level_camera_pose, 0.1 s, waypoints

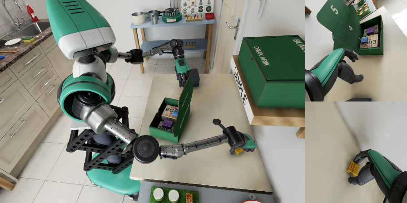R 324 767 434, 0 100 -1, 89 0 46, 61, tips 15 9 125, 24 85 126, 6 85 125, -10 40 66, -21 40 59. L 94 642 833, 0 100 1, -19 -1 98, 54, tips 15 -12 125, 24 -81 126, 7 -81 125, -10 -40 66, -22 -39 59. Base. Camera 784, -8 69 72, 99 11 0
R581692358500600499589500546061t500500500i500500500m500500500r500500500l500500500 L523660458500600501481499598054t500500500i500500500m500500500r500500500l500500500 B500500500

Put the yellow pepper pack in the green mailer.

R581691358501600500589500546052t500504500i500496500m500494500r500500499 L523660458500600501481499598055m500499500
